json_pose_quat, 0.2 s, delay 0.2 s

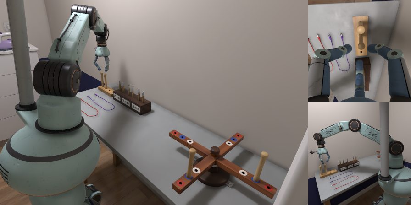R 448 473 171, -1 0 -100, 82 -57 0, 40, tips 0 -28 146, 24 14 146, -24 14 146. Base. Camera -256 -682 575, 65 62 -44, 70 -71 3
{"arm": {"position": [0.448, 0.473, 0.171], "rotation": [0.000, -0.885, -0.465, 0.003], "gripper": 0.040, "thumb": [0.000, -0.028, 0.146], "index": [0.024, 0.014, 0.146], "middle": [-0.024, 0.014, 0.146]}, "base": [0.000, 0.000, 0.000]}

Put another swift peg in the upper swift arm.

{"arm": {"position": [0.451, 0.472, 0.156], "rotation": [0.001, -0.885, -0.465, 0.002], "gripper": 0.024, "thumb": [0.000, -0.023, 0.145], "index": [0.018, 0.011, 0.145], "middle": [-0.018, 0.010, 0.145]}}
